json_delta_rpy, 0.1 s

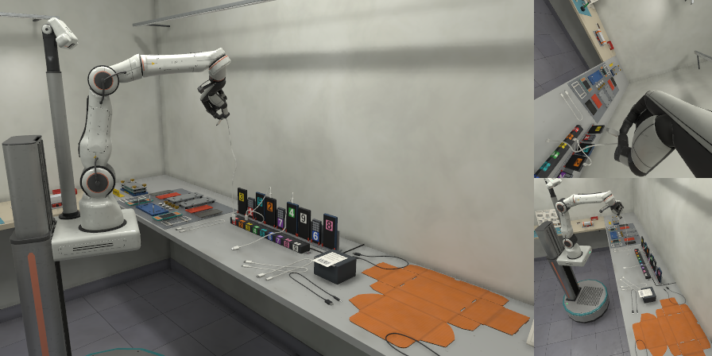R 573 149 1347, 47 18 -87, -36 93 -1, 0, tips 24 57 155, 27 75 157, 9 64 89, -14 61 79, -31 60 72. Base. Camera 106 -1652 1538, 34 91 -24, 94 -35 -1

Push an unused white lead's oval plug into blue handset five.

{}
